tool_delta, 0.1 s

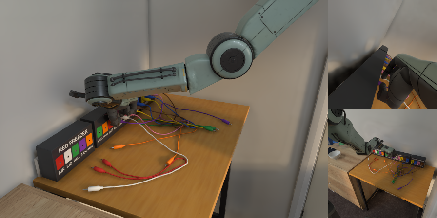R -150 437 873, -4 95 32, 39 -28 88, 4, tips 19 40 129, 24 72 131, 8 54 77, -14 51 68. Camera 494, 0 41 91, 100 0 0

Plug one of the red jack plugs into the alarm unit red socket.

R491492481505501503506t502496500i499504500m500500507r500497508
